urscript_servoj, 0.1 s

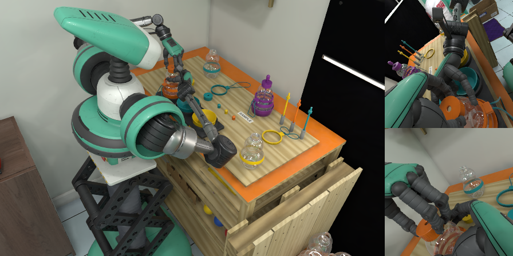R joints 55 13 -76 104 14 -34 118, 404 261 1011, -16 93 -34, 99 17 0, 58, tips 16 10 124, 24 82 125, 7 84 125, -10 43 56, -22 42 51. L joints 83 83 -70 113 121 -75 -52, 400 271 1053, 0 0 -100, -19 98 0, 34, tips 25 -22 124, 23 -71 125, 5 -71 125, -10 -41 57, -22 -41 52. Torso joints 280. Base. Camera -295 -858 1848, 44 61 -66, 82 -57 2
servoj([0.9638, 0.2353, -1.3308, 1.8146, 0.2405, -0.5867, 2.0541]) # right
rq_move(101) # right
set_thumb([0.016, 0.010, 0.124]) # right
set_index([0.024, 0.082, 0.125]) # right
set_middle([0.007, 0.084, 0.125]) # right
set_ring([-0.010, 0.043, 0.056]) # right
set_little([-0.022, 0.042, 0.051]) # right
servoj([1.4560, 1.4573, -1.2141, 1.9662, 2.1067, -1.3068, -0.9029]) # left
rq_move(164) # left
set_thumb([0.025, -0.022, 0.124]) # left
set_index([0.023, -0.071, 0.125]) # left
set_middle([0.005, -0.071, 0.125]) # left
set_ring([-0.010, -0.041, 0.057]) # left
set_little([-0.022, -0.041, 0.052]) # left
set_torso([0.280])
set_base([0.000, 0.000, 0.0000])

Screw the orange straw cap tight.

servoj([0.9639, 0.2342, -1.3323, 1.8124, 0.2425, -0.5850, 2.0519]) # right
rq_move(140) # right
set_thumb([0.018, 0.045, 0.116]) # right
set_index([0.022, 0.063, 0.122]) # right
set_middle([0.007, 0.068, 0.123]) # right
servoj([1.4384, 1.5261, -1.2003, 2.0524, 2.0264, -1.1968, -0.6911]) # left
rq_move(202) # left
set_thumb([0.014, -0.055, 0.112]) # left
set_index([0.022, -0.055, 0.121]) # left
set_middle([0.006, -0.055, 0.119]) # left
set_ring([-0.010, -0.042, 0.056]) # left
set_little([-0.022, -0.041, 0.051]) # left
set_base([0.000, 0.000, 0.0010])
